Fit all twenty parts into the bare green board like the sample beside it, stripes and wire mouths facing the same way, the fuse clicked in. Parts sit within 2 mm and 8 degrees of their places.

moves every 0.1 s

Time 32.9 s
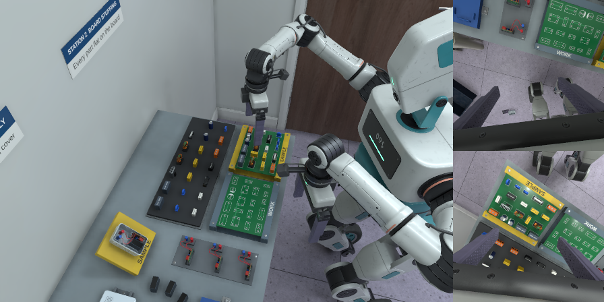C549 R521726462500600500516500401128e562671524 L553720375500600500483500599128e601665319

hold
B505500504
B517500513
B532501524
B545501533
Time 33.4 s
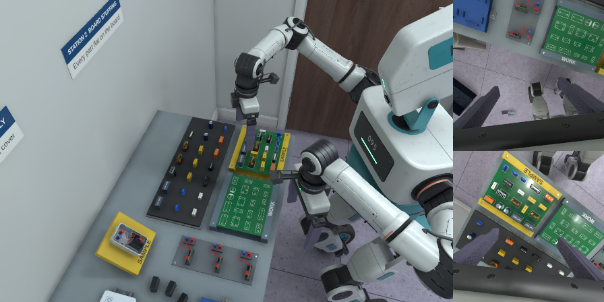C549 R510725453500600500522500402128e552671519 L546720368500600500478500598128e599665316

R498501498 B552502539
L500500499 B554502541
B550502538
B541501531
L501500501 B527501520
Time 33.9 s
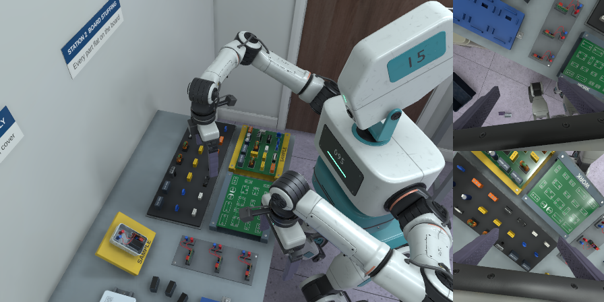C549 R482726428500600500535500406128e513671498 L530720348500600500465500594128e590665303

B511500509
R502499502
hold
hold
hold
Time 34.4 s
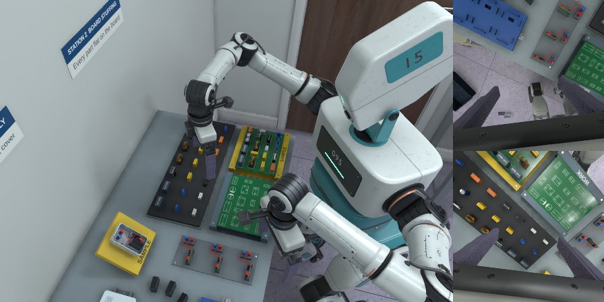C549 R482726427500600500536500407128e510671496 L530720347500600500464500593128e589665302

L499500500
hold
hold
hold
R500494500 L500500496
R500489501500501500500 L500500490
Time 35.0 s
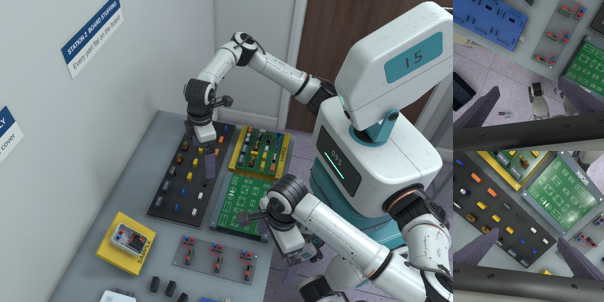C549 R482724427500600500535500406128e510671495 L530720346500600500464500593128e589665302

R502490506500507500500 L501500483
R504495513500516500500 L501500477
R506500526500528500500 L500500474
R508504536500540500460 L500500472
R509512541500546500460e517505537 L501500473
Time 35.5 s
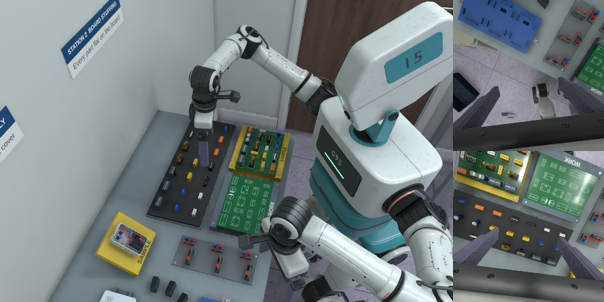C549 R484723440499600500485500401128e514671505 L530720333500600501464499593128e594669297

R510521542500548499460e519509539 L501500475
R510526542500549499500e519516539 L500500481
R510530543500549499460e520521537 L500500488
R510531543500549500460e522524535
R510531542501548500460e524525533
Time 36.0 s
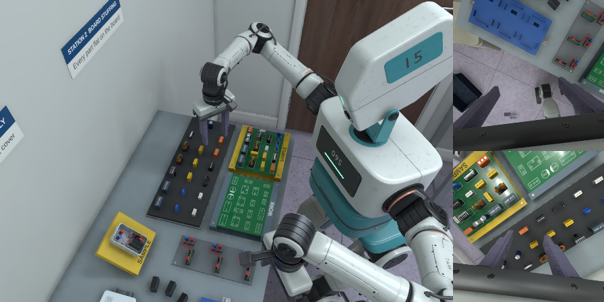C549 R489739464500600500411499454055e525680527 L531720325500600500464500593128e597671295

R510531542501548500469 L500499500
R509530541500547500500
R508530533500538499500 L500500500
R506529524501527499500
R502523513501515500500
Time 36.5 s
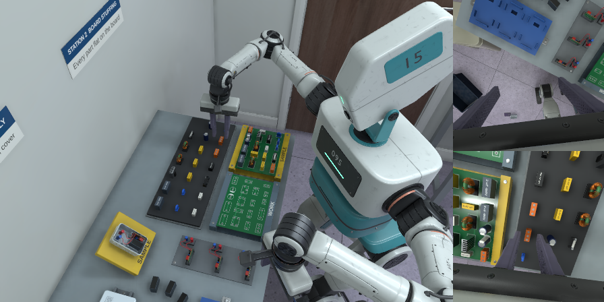C549 R493756482500600500402500522035e538696541 L531720325500600500464500593128e597671295

R501516504500506500500
R500507501
hold
hold
hold
R500509500
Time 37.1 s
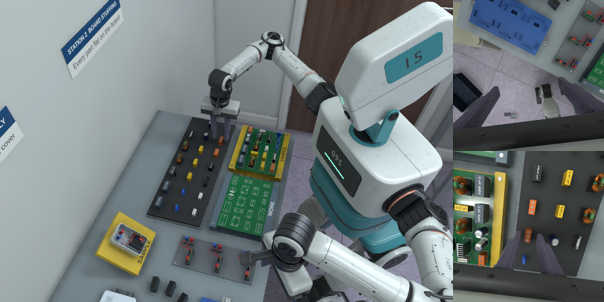C549 R493759482500600500403500525035e539698542 L531720325500600500464500593128e597671295

R501516500
R501513500
R501506500
hold
hold
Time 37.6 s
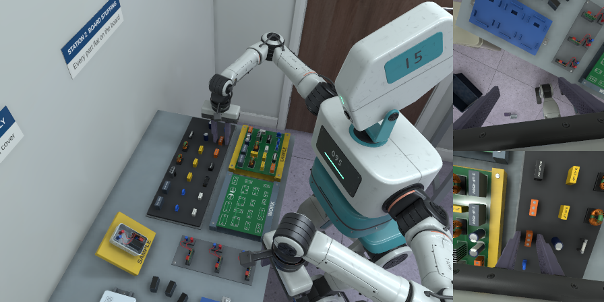C549 R494764482500600500403500525035e539699542 L531720325500600500464500593128e597671295

R500500500501499500474
hold
R500500500500500500500
hold
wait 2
R500499500
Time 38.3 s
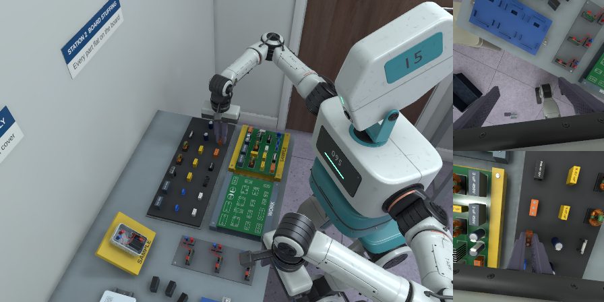C549 R494764482500600500403500524012e539699542 L531720325500600500464500593128e597671295

R500492500
R500484499
R501475496
R503469490
R507473476e486479489
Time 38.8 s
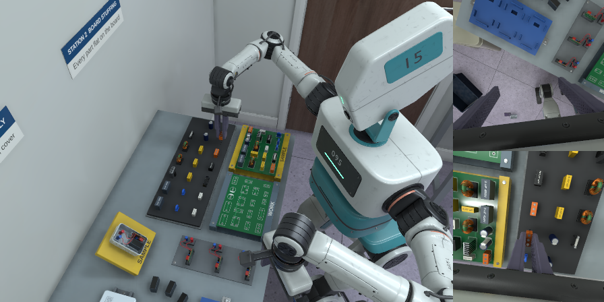C549 R494753480500600500403500524012e537696541 L531720325500600500464500593128e597671295

R511481463e480473483
R514491454e476473478
R516498449e474473473
R517500447e473474468
R517500447e474475463
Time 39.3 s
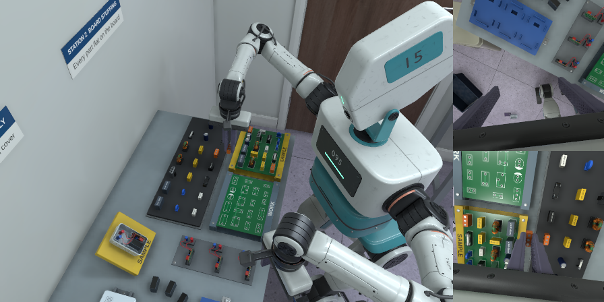C549 R503748455500600501403500524012e524680527 L531720325500600500464500593128e597671295

R516501447e475477459
R516501447e477479455
R516500446e480481452
R516500446e483484449
R516500446e486487448
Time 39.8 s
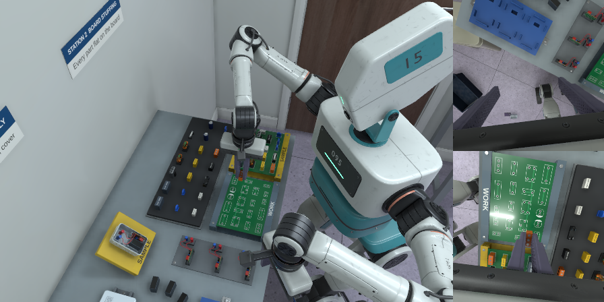C549 R513748426500600501403500524012e513668500 L531720325500600500464500593128e597671295

R516501446e489490447
R516503447e493493446
R516506447
R515514450
R513522456
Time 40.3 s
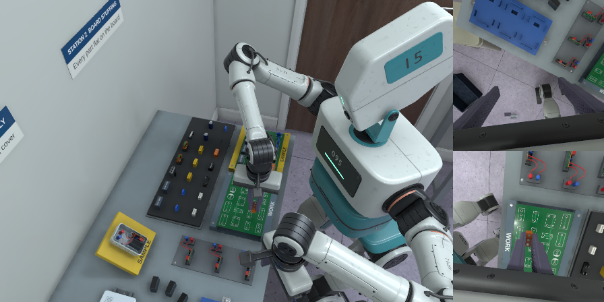C549 R522752398500600501403500524012e509666469 L531720325500600500464500593128e597671295

R508521470
R503515484
R501508493
hold
hold
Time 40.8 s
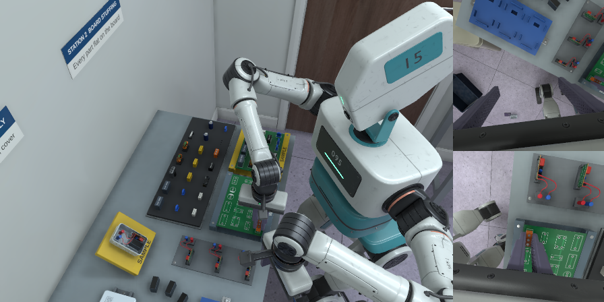C549 R525759389500600500403500524012e509669459 L531720325500600500464500593128e597671295

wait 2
R499501500
R499503500
R500505500
R500505500
R500505500
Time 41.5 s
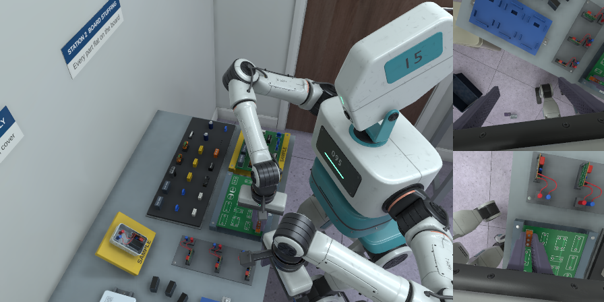C549 R525760389500600500403500524012e509670459 L531720325500600500464500593128e597671295

hold
hold
R500501500500500500510
R500501500500500500507
hold
hold
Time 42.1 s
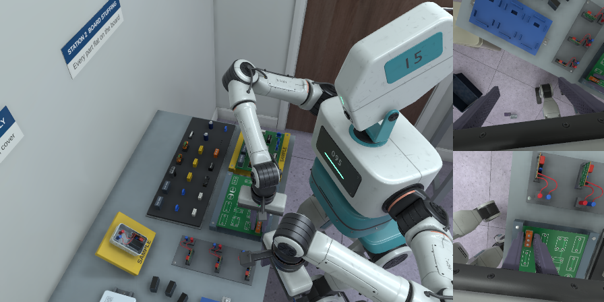C549 R525761389500600500403500524022e509670459 L531720325500600500464500593128e597671295

hold
R500494500
R500486500
R498483502
R494485506
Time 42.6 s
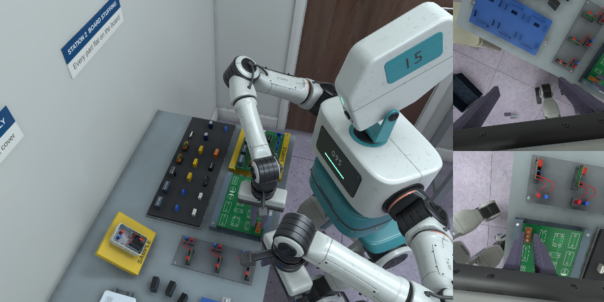C549 R524755390500600500403500524019e509668460 L531720325500600500464500593128e597671295

R485491517
R475497528500500500516e497499531
R468500536
R465500539
R463500541
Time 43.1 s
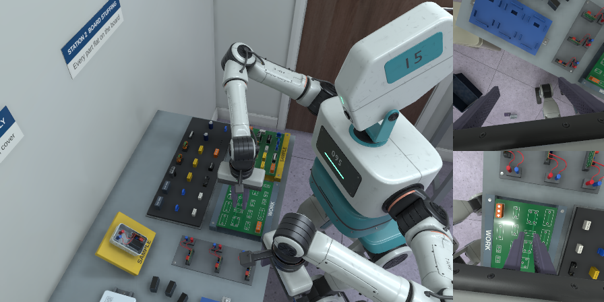C549 R508754407500600499403500524023e507669478 L531720325500600500464500593128e597671295

R463500541
R463500541
R463500540e506506533
R465500539
R467500536
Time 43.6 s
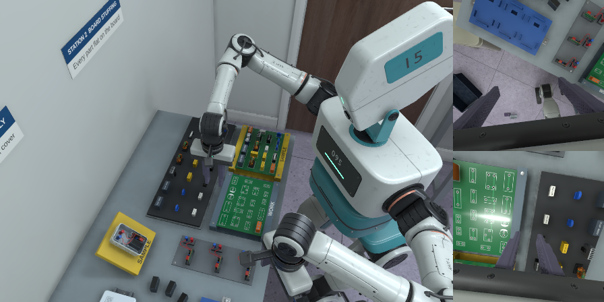C549 R488754429500600500403501524035e509674499 L531720325500600500464500593128e597671295

R475505527
R485510516
R494512507
R498512502
R500509500
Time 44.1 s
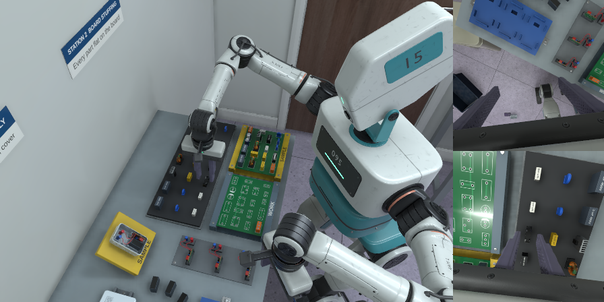C549 R481759435500600500403500524035e509679504 L531720325500600500464500593128e597671295

hold
hold
hold
R500507500
R500514500
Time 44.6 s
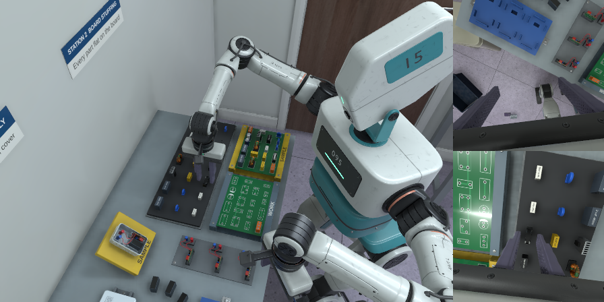C549 R482762435500600500403500524035e509679504 L531720325500600500464500593128e597671295

R500512500
R500505499
hold
R500500500
R500500500500500500474
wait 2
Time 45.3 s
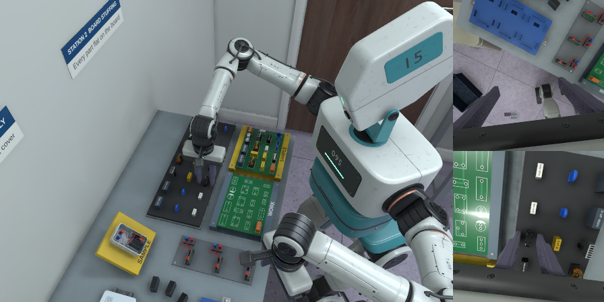C549 R482764435500600500403500524035e508681503 L531720325500600500464500593128e597671295

hold
hold
hold
R500499500
R500492500500500500497
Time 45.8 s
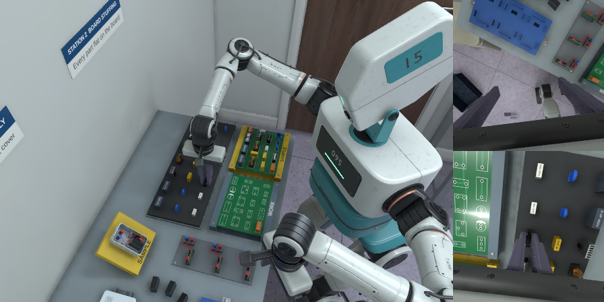C549 R482764435500600500403500524012e508681503 L531720325500600500464500593128e597671295

R501484500500500500497
R504480498500500500497e504489500
R508480494500500500497
R520487485500500500505
R533496475
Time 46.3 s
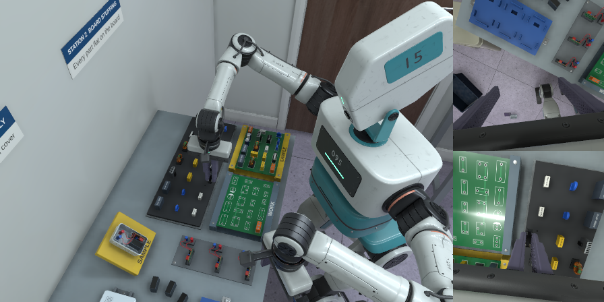C549 R486755432500600500403500524012e510676502 L531720325500600500464500593128e597671295

R540500470
R543500468e496489475
R545500467e497486470
R545500466
R544500466
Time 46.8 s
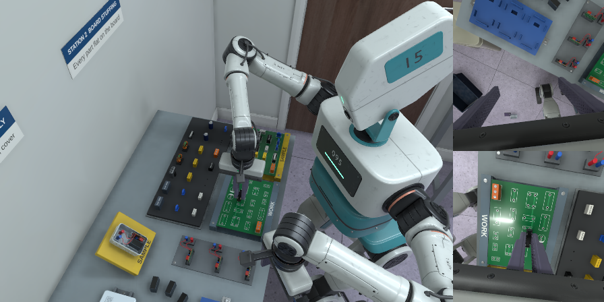C549 R513755413499600500403499524012e508669487 L531720325500600500464500593128e597671295

R543500468
R536502474
R526504481
R514508489
R505510496
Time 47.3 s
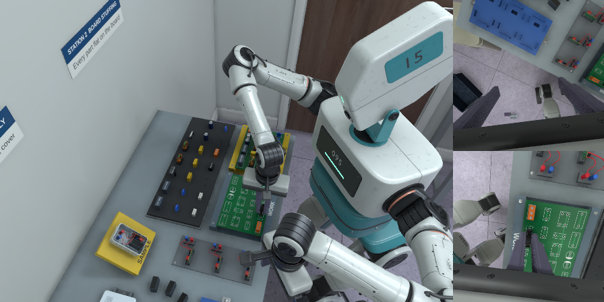C549 R528758402500600500403500524012e509667471 L531720325500600500464500593128e597671295

R501507500
hold
hold
R499500500
R499502500
R499503500
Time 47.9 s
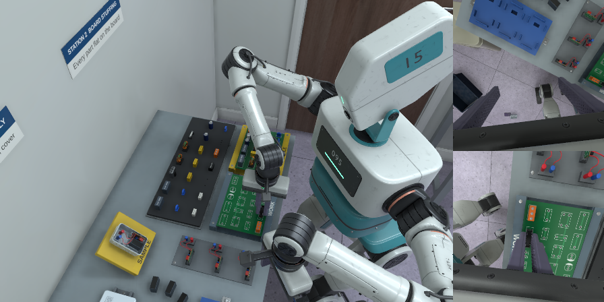C549 R528759402500600500403500524012e508668471 L531720325500600500464500593128e597671295

R499504500e501498498
R500505500
R500505500
R500504500
hold
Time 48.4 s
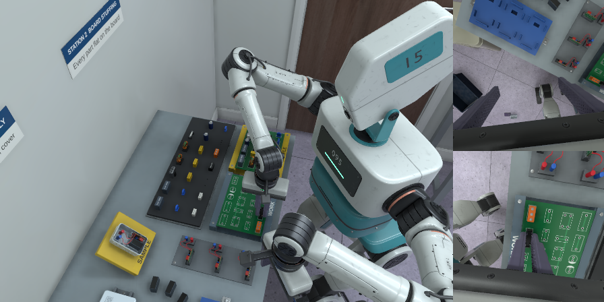C549 R528761402500600500403500524012e508668470 L531720325500600500464500593128e597671295

hold
R500501500500500500510
R500501500500500500507
hold
hold
R500498500
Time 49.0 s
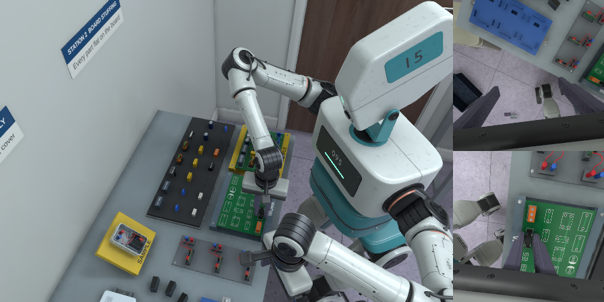C549 R528761402500600500403500524019e508668470 L531720325500600500464500593128e597671295

R500490500
R500483500
R499482501
R495486506
R489493516
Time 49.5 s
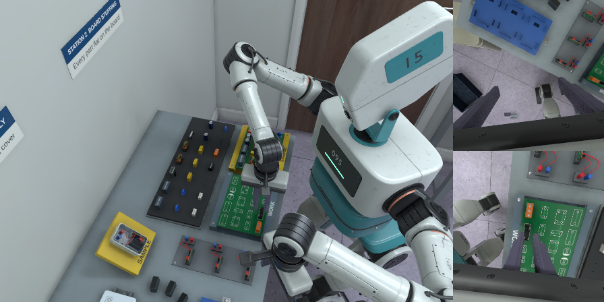C549 R526754404500600500403500524019e509665473 L531720325500600500464500593128e597671295

R481498528
R474500539
R470500544
R469500546e510509549
R468500546
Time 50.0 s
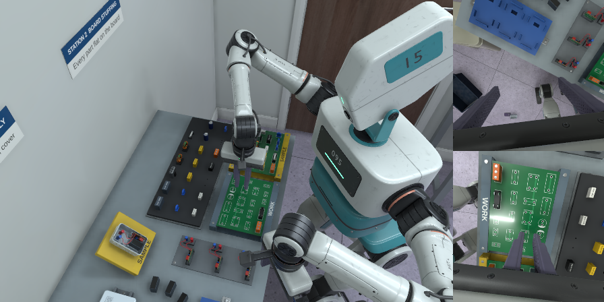C549 R510753426500600499403500524019e511670498 L531720325500600500464500593128e597671295

R469500546
R468500546
R468500546
R468500546e516514530
R469501546e516512525
